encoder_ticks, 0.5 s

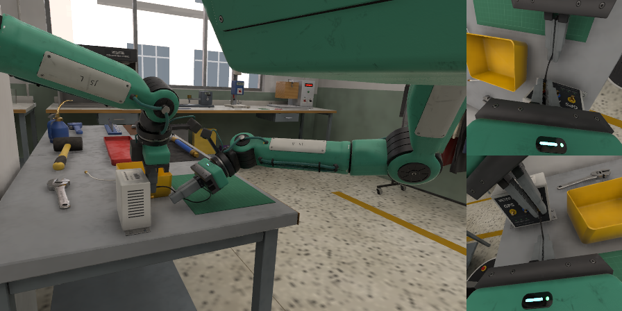R joints 18 27 -40 89 -95 50 -66, 546 -49 26, 16 85 -49, 98 -20 -2, 1. L joints 72 20 -106 99 -131 68 -9, 555 8 62, 32 -6 -94, -93 19 -33, 7. Torso joints 746. Base. Camera -74 249 296, 78 -58 -23, -59 -81 5
2255,2361,1598,3063,972,2620,1301,1,2872,2271,841,3169,559,2818,1940,7,746,0,0,2048

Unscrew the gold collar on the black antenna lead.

2255,2361,1598,3065,971,2620,1302,0,2857,2286,822,3213,418,2815,2022,18,746,0,0,2048
